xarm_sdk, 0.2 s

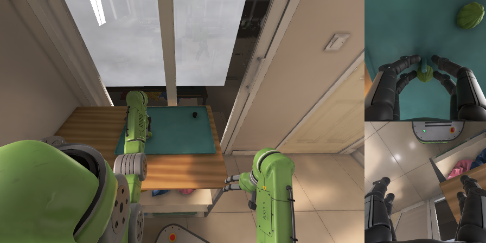R 369 -119 59, 0 0 -100, 0 100 0, 126, tips 18 -74 147, 18 74 147, -18 74 147, -18 -74 147. L 475 450 32, -2 3 -100, 90 44 0, 19, tips 18 18 146, 18 -17 146, -18 -24 147, -18 24 147. Base. Head 25 46. Camera 106 35 663, 63 29 -72, 42 -91 0
right.set_servo_cartesian([369.2, -119.4, 59.3, -180.0, -0.1, 180.0])
right.set_gripper_position(850)
right.move_thumb(18.4, -73.8, 146.7)
right.move_index(18.4, 73.7, 146.7)
right.move_middle(-18.4, 73.7, 146.7)
right.move_ring(-18.4, -73.6, 146.7)
left.set_servo_cartesian([475.2, 449.7, 31.9, -180.0, -2.1, 116.0])
left.set_gripper_position(126)
left.move_thumb(18.4, 18.1, 146.5)
left.move_index(18.4, -16.5, 145.7)
left.move_middle(-18.4, -23.6, 147.4)
left.move_ring(-18.4, 23.6, 147.4)
base.move(0.0, 0.0, 0.0)
head.move(25.0, 45.8)

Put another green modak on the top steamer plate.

left.set_servo_cartesian([475.1, 450.0, 68.9, -180.0, -2.1, 116.0])
left.set_gripper_position(152)
left.move_thumb(18.4, 19.3, 146.9)
left.move_index(18.4, -19.5, 146.4)
left.move_middle(-18.4, -16.6, 146.5)
left.move_ring(-18.4, 16.0, 146.4)
base.move(0.0, 0.1, 0.0)
head.move(24.9, 45.8)
